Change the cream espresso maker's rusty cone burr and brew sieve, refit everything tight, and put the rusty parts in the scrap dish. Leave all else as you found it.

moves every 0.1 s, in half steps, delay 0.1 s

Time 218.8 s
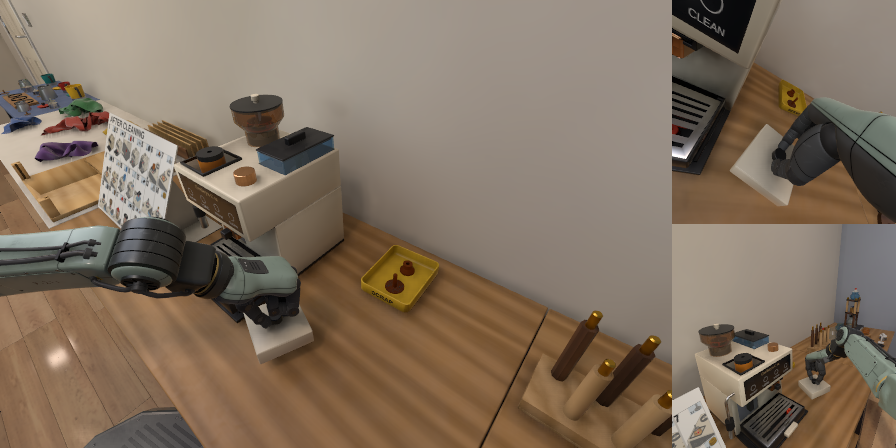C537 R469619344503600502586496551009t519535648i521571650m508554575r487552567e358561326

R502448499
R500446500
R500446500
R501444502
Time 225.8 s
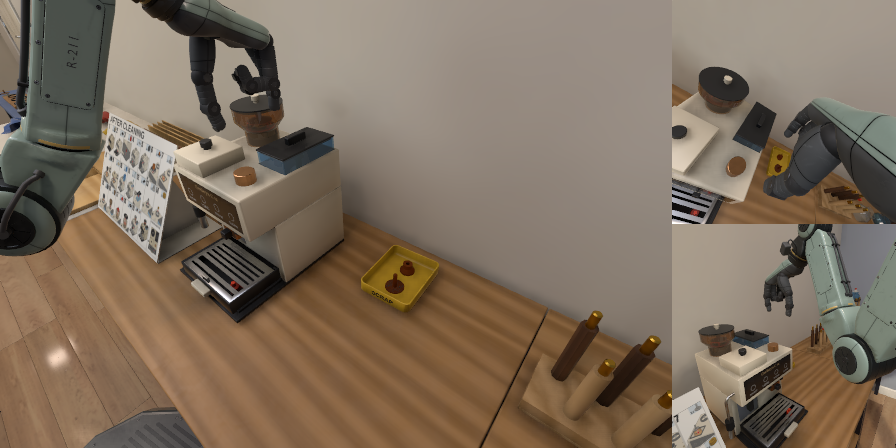C537 R465542381503600502574497567054t519506649i519605650m508553590r487548580e398555338

done
